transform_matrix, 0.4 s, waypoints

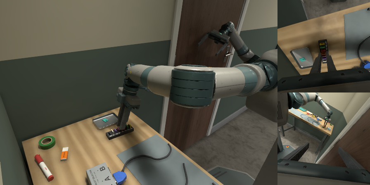R 543 -32 1135, -20 86 -48, 89 36 28, 128. L 317 707 891, -1 25 -97, -100 -7 0, 19. Camera -292 967 1409, 77 -44 -46, -47 -88 4
right matrix: -0.410 0.890 -0.198 0.543 0.371 0.362 0.855 -0.032 0.833 0.277 -0.479 1.135; gripper: 0.128
left matrix: 0.064 -0.998 -0.013 0.317 -0.966 -0.066 0.250 0.707 -0.250 -0.003 -0.968 0.891; gripper: 0.019

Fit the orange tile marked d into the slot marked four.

right matrix: -0.411 0.890 -0.198 0.543 0.371 0.362 0.856 -0.032 0.833 0.279 -0.478 1.135
left matrix: 0.060 -0.998 -0.019 0.317 -0.963 -0.063 0.263 0.707 -0.264 0.002 -0.965 0.886; gripper: 0.009
